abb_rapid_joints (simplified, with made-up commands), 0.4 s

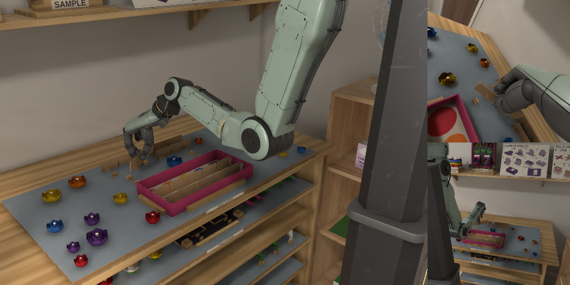R joints 11 11 90 21 -64 -40, 657 -28 952, 11 -5 -99, 91 42 8, 0, tips 19 48 148, 30 65 149, 8 65 150, -13 51 67. Torso joints 824. Base. Camera -256 697 1506, 59 -70 -41, -77 -64 0
MoveAbsJ [10.7,10.9,89.7,21.0,-64.3,-40.0], v10, fine, tool0;
g_MoveTo 0.0;
Set_thumb [19.3,48.0,148.1];
Set_index [30.2,65.0,149.3];
Set_middle [7.7,64.5,149.7];
Set_ring [-13.4,51.1,67.1];
Set_torso [824.1];
Set_base [0.0,0.0,0.0];

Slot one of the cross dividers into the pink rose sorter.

MoveAbsJ [15.3,8.7,92.6,32.0,-74.4,-59.5], v150, fine, tool0;
Set_thumb [21.3,64.5,141.8];
Set_index [28.9,57.4,146.4];
Set_middle [7.0,56.5,145.8];
Set_ring [-13.4,51.2,67.0];
Set_base [0.1,0.0,0.0];
